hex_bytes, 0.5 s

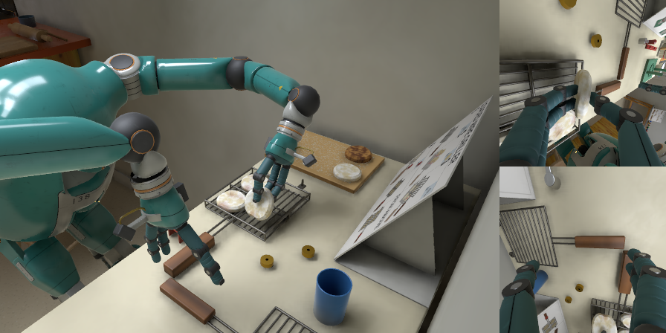R -107 494 445, 24 96 -13, -75 27 61, 126, tips 0 -75 146, 12 74 147, -12 74 147. L 26 531 671, -41 76 -51, -48 -65 -59, 10, tips 0 14 145, 12 -13 146, -12 -14 147. Base. Camera 608, 0 56 83, 100 0 0

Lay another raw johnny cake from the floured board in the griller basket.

8008008008008008000008008008008008008008008008007F17A29038197F2820EF0800800800800800800800800800800800800
